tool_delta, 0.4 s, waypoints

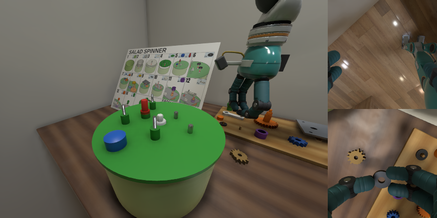R 194 122 246, 0 100 0, 20 0 98, 14, tips 0 -18 130, 12 12 131, -12 14 131. L -437 -86 -72, -1 100 1, 97 0 23, 112, tips 0 65 146, 12 -64 147, -12 -64 147. Base. Head -14 24. Camera 216, 0 41 91, 100 0 0

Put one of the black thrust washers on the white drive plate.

R615422445501500501486t500503499i500497499m500497499 L500500500t500501500i500500500m500500500 B500500500
